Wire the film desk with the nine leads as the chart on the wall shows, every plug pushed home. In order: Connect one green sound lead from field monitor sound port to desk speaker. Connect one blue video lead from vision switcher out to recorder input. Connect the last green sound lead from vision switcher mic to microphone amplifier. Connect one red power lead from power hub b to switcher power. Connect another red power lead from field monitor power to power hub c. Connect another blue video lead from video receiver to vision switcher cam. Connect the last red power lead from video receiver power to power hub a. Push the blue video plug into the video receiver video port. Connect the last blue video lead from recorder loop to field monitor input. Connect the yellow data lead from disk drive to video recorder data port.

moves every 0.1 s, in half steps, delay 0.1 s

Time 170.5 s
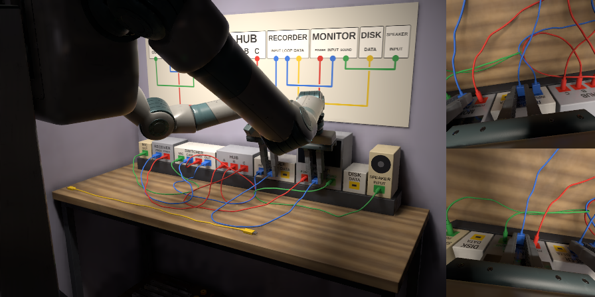C515 R573613570513597521416500554020e535549477 L540613591513597520416499554020e451555552

hold
R500498503
hold
hold
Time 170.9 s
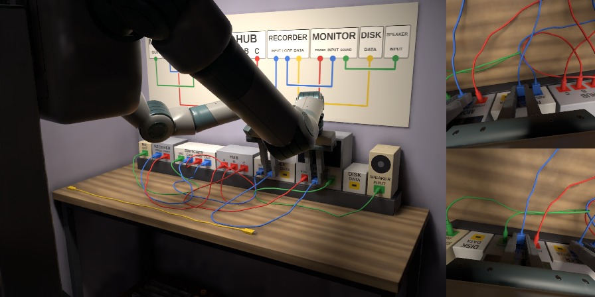C515 R573613570514597521416500554020e535552475 L540613591513597521416500554020e450557552

R500498503501500499510 L501500504501500499510
R500498503501500499508 L501500504501500499508
L500500503
hold
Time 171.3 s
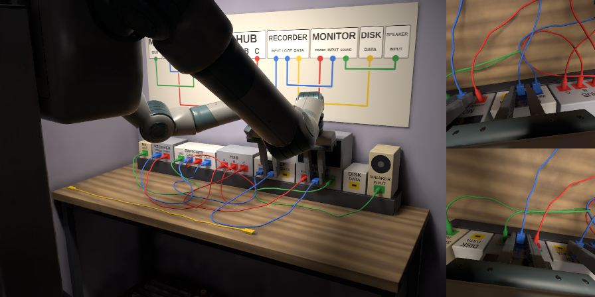C515 R573613571514597522416500554028e535552475 L541613592514597522416500554028e450557552

R496492496 L493486496e497496508
R496484493 L492472491
R492474489500502500500 L476458492500496497500
R486460483501506501500 L449450496500490497500
